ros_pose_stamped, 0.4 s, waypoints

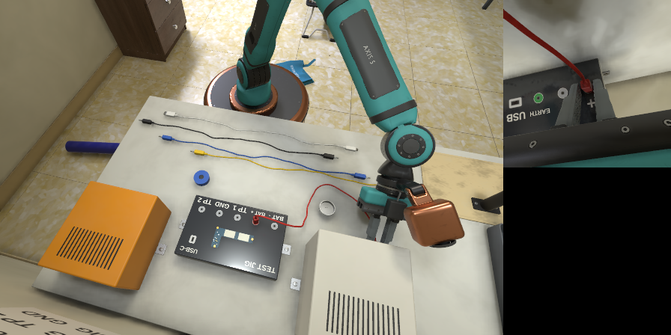R 817 472 54, 77 1 -63, -1 100 0, 19. Camera 998 236 607, -48 -13 -87, -25 97 -1
pose: {position: {x: 0.8175, y: 0.4719, z: 0.0541}, orientation: {x: -0.006, y: 0.904, z: 0.004, w: 0.428}}
gripper: {position: 0.0188}

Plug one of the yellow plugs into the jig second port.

pose: {position: {x: 0.8126, y: 0.4731, z: 0.0581}, orientation: {x: -0.010, y: 0.904, z: 0.003, w: 0.427}}
gripper: {position: 0.0259}
